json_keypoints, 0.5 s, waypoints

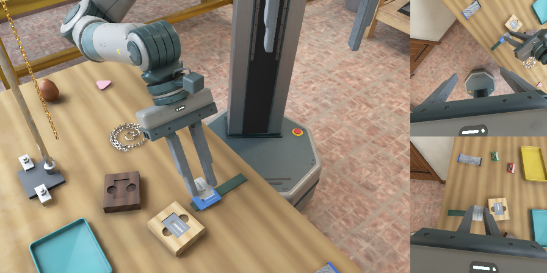R 710 -246 63, 43 29 -85, 51 -86 -3, 29. L 599 -64 290, 0 0 -100, 0 -100 0, 128. Camera 1134 -248 616, -70 2 -71, 2 100 0
{"right": {"points": [657.6, -280.2, 165.2, 697.2, -224.7, 63.4, 722.4, -266.9, 62.1]}, "left": {"points": [599.5, -64.0, 409.8, 599.3, -137.8, 289.6, 599.2, 10.2, 289.9]}}

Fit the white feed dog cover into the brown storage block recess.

{"right": {"points": [629.5, -392.8, 166.3, 686.4, -352.1, 66.3, 696.1, -395.1, 64.1]}, "left": {"points": [599.5, -63.5, 409.7, 599.5, -137.3, 289.6, 599.3, 10.7, 289.8]}}
